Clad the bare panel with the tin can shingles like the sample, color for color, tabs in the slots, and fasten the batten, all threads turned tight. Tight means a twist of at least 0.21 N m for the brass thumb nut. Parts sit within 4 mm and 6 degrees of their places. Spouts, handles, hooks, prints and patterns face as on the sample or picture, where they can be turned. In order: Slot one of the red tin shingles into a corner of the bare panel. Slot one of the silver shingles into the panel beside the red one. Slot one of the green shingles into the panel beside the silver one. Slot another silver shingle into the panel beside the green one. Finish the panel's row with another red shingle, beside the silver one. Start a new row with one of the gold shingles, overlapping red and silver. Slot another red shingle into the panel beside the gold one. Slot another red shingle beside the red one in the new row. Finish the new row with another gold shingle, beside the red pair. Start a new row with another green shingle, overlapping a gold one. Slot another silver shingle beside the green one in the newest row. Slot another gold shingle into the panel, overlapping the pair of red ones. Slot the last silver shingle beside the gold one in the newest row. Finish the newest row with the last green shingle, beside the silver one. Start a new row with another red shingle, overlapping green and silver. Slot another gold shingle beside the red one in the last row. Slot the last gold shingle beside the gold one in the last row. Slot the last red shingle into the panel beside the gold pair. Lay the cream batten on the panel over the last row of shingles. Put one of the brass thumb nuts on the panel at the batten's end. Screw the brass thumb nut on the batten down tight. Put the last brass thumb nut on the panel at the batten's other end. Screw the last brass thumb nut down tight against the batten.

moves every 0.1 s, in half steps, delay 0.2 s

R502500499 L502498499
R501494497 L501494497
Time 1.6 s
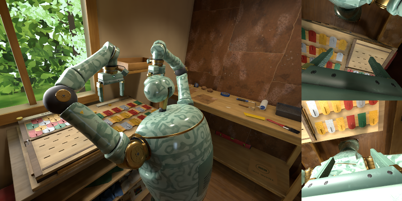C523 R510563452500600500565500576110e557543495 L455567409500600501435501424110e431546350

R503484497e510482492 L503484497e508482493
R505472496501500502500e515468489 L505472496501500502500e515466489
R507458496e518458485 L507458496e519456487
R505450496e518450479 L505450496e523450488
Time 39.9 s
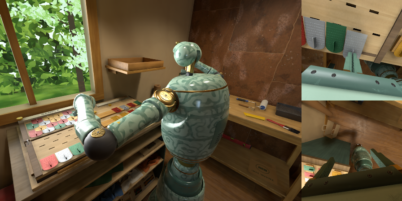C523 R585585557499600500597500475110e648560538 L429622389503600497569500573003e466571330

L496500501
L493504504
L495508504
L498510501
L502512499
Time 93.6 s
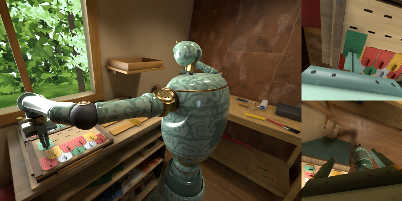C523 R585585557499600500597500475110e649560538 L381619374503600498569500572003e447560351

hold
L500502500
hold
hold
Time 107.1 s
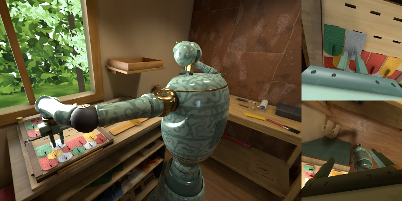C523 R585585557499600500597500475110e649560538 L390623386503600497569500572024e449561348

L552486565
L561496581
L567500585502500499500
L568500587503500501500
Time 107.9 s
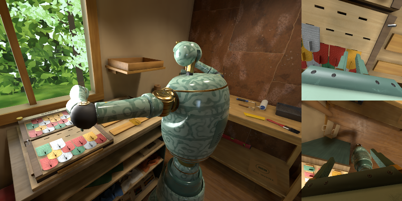C523 R585585557500600500597500475110e648560538 L415620418502600497569501572024e445560355

L568500587502500499500
L567500585
L567500585503500501500
L567500585
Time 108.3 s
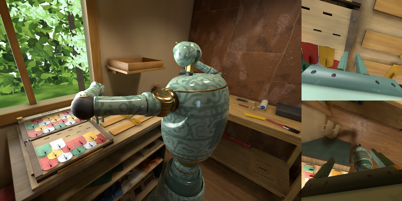C523 R585585557500600500597500475110e648560538 L430620437501600498569501573024e440558367

L567500585
L568500587502500499500
L566498587
L564498584503500501500
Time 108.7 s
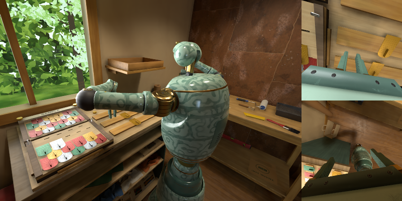C523 R585585557500600500597500475110e648560538 L445620456501600498569501573024e437559386

L566502581
L559508575
L539520552502502499500
L518532523
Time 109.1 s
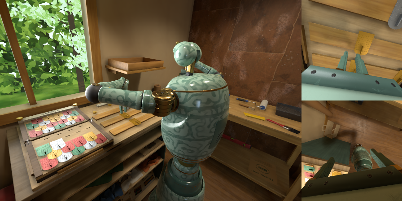C523 R585585557500600500597500475110e648560538 L459621475500600499569501573024e438560406

L506524504
L500512500
L500504500
L500502500
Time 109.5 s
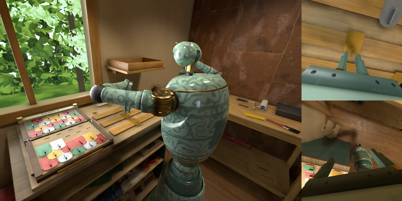C523 R585585557500600500597500475110e648560538 L461626478500600500569500572024e439563410

L499502498
hold
hold
hold
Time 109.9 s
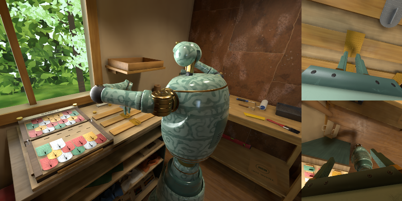C523 R585585557499600500597500475110e648560538 L461626478500600500569500572024e439563410

L499512498501498502500
L501526497
L501526497
L500516500502500499500
L500506500
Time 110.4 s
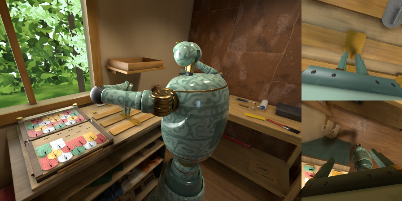C523 R585585557499600500597500475110e648560538 L461630478500600500569500573024e439566410

hold
hold
L502500499500500500476
hold
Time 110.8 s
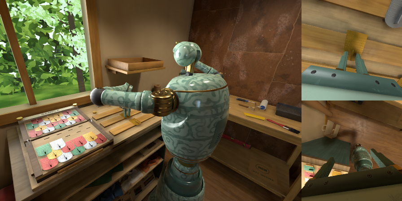C523 R585585557499600500597500475110e648560538 L461632478500600501569500573024e439566410

hold
hold
L500486500
L500466500
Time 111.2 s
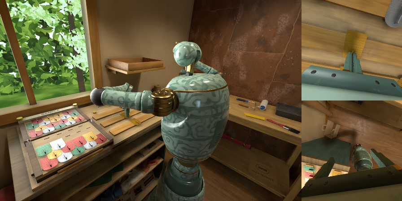C523 R585585557499600500597500475110e648560538 L461632478500600500569500573003e439567410

L493442492
L484420478
L468426456
L450456433497500499500
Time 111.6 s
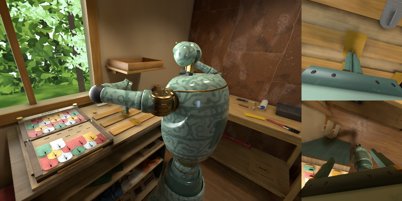C523 R585585557499600500597500475110e648560538 L459620476500600501569500573003e438560406

L440484417
L436494412
L436498412497500499500e506494405
L438500411e511496409
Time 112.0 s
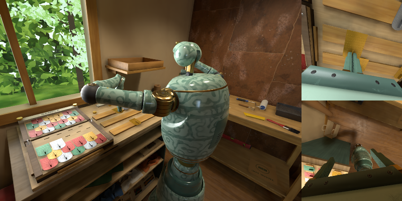C523 R585585557499600500597500475110e648560538 L447614459500600500569499573003e437556387

L436500410e516498412
L434500411497500499500
L436500412
L436500412
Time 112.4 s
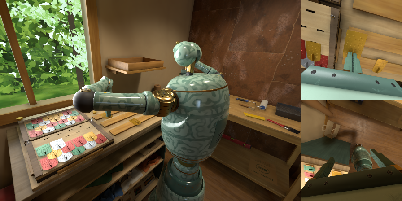C523 R585585557499600500597500475110e648560538 L433614439502600500569499573003e440556368

L436498412498500501500
L434498413
L434500413497500499500
L434500411
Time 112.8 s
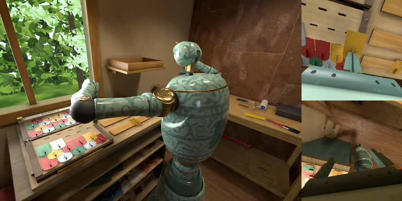C523 R585585557499600500597501475110e648560538 L419614420502600499569499572003e446558354

L436502412496500501500
L437508414
L450520433
L473532463498500501500
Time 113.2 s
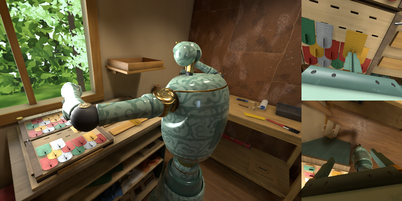C523 R585585557499600500597501475110e648560538 L404615400503600498569499573003e450561347

L491532486
L497520499
L500508500
hold
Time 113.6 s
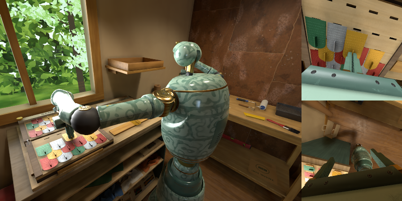C523 R585585557499600500597500475110e648560538 L401621395503600497569500573003e450562346

L500500500
L500500500
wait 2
L497504503
L494508506
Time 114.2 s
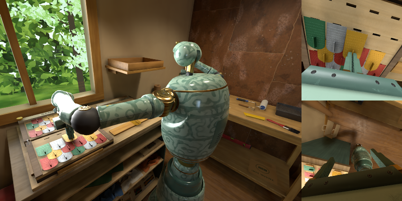C523 R585585557499600500597500475110e648560538 L401622395503600497569500573003e450562346

L498510505
L501510502
L500512500
L499514498
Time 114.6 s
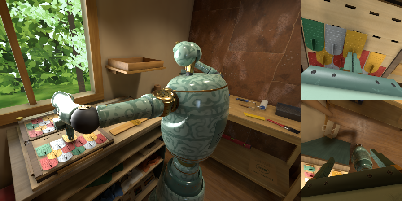C523 R585585557499600500597500475110e648560538 L400624396503600497569500573003e450562347

L500512500
L500508500
L502504499
hold
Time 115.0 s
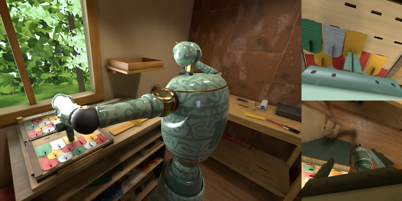C523 R585585557499600500597500475110e648560538 L400626396502600498569500573003e449562348

L501502497499500498500
hold
hold
L502500499
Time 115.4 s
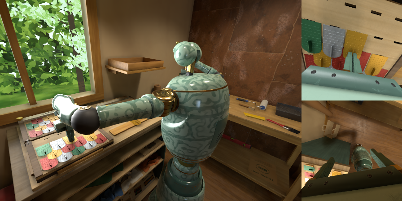C523 R585585557499600500597500475110e648560538 L400626396502600498569500573003e450562347

L502498499
hold
L500498500500500500521
hold
hold
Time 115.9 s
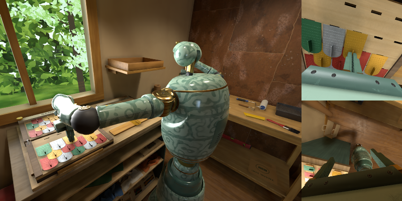C523 R585585557499600500597500475110e648560538 L400626396503600498569500573005e449562348

hold
L501496497
L501484497
L501472504
L511472526501500502500
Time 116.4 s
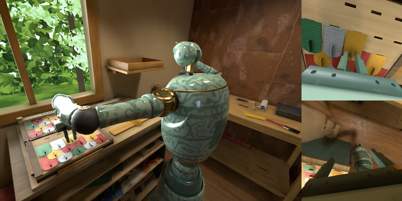C523 R585585557499600500597500475110e648560538 L400626396503600498569500573024e450562347

L524476551503500503500e491488511
L534486575506500504500e489488518
L541496590506500506500e484492527
L546502596507500508500e481494532
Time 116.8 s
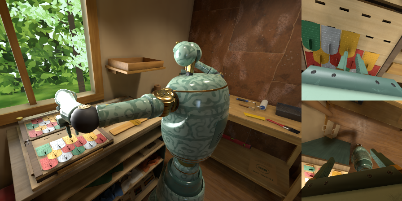C523 R585585557499600500597500475110e649560538 L403620404501600499569500573024e448560350

L546500596509500508500
L546500598509500508500
L546500598509500508500
L546500596508500506500
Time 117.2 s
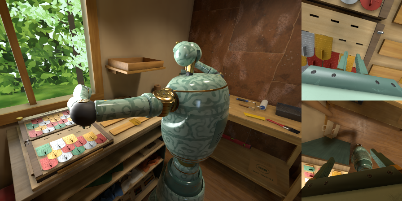C523 R585585557500600500597500475110e648560538 L413620425495600504569500573024e443559358

L546500596508500506500
L546498596509500508500
L546498596507502508500
L546500596507502508500e487494579
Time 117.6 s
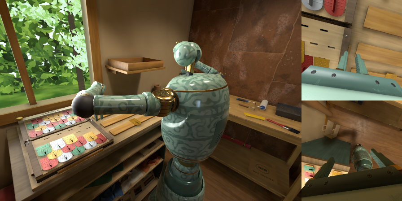C523 R585585557500600500597500475110e648560538 L423620447490599510568500573024e439559373

L544500597509500508500e492494581
L544498597509500508500
L543500595509500508500
L546498596509500508500
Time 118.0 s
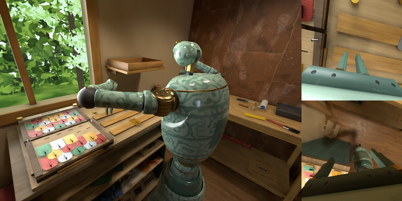C523 R585585557500600500597500475110e649560538 L433620469484598515569500573024e437558392

L546498596509500508500
L544498597507502508500
L544498597507502508500
L543500595509500508500
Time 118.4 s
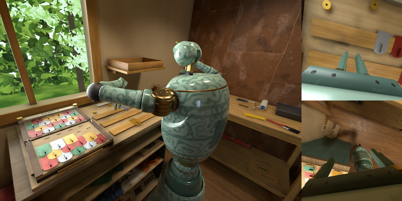C523 R585585557500600500597500475110e649560538 L443620491479595521569500573024e439559412

L540504586509500508500
L528516558
L512526528503500503500
L503522508
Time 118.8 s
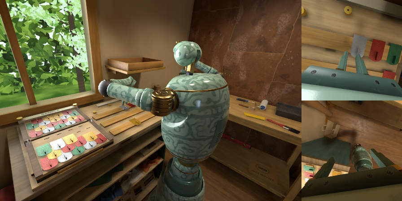C523 R585585557500600500597500475110e649560538 L452621511474593525569500572024e446561429

L500510500
L499504498
hold
hold
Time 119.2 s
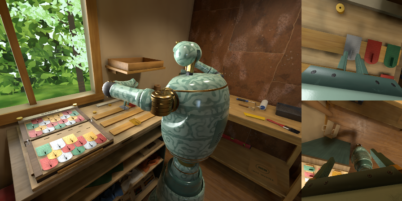C523 R585585557499600500597500475110e649560538 L453625513473593526569500572024e447563430

hold
L500514500
L500528500
L499526498
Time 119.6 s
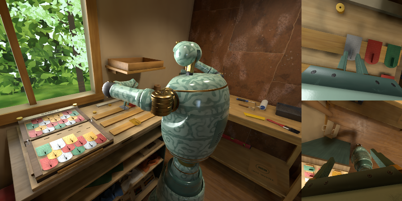C523 R585585557499600500597500475110e649560538 L453626513473593526569500572024e447564430

L499516498
L499508498
hold
hold
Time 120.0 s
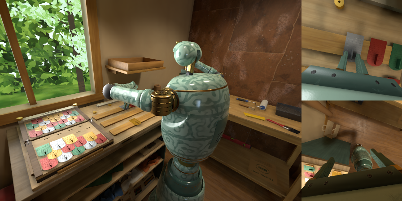C523 R585585557499600500597500475110e649560538 L453631513473593526569500572024e447567431

L500498500500500500476
hold
hold
hold
L502488499
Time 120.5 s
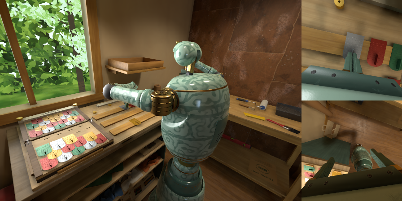C523 R585585557499600500597500475110e649560538 L453631513473593526569500572003e447567431

L502466499
L497440491
L489418474
L480428448
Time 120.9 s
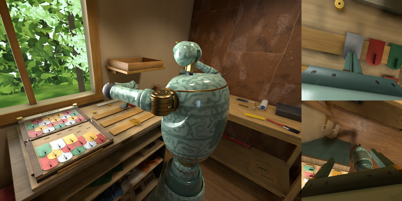C523 R585585557499600500597500475110e649560538 L453626513473593526569500572003e446562429

L468458420497500499500
L463482403
L462496395
L461500393497498499500
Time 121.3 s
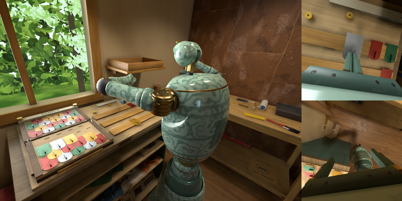C523 R585585557499600500597500475110e649560538 L448613499473593526569500572003e440556414

L461500393497498497500
L460502395
L460502395
L462500395497500499500
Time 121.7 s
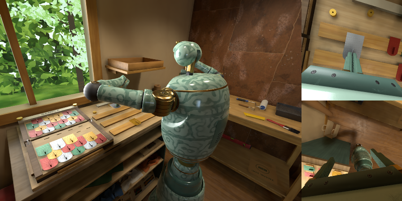C523 R585585557499600500597501475110e649560538 L439613476474593525569500573003e437556389

L462500395e521500394
L462500395497500499500
L462500395
L462500395
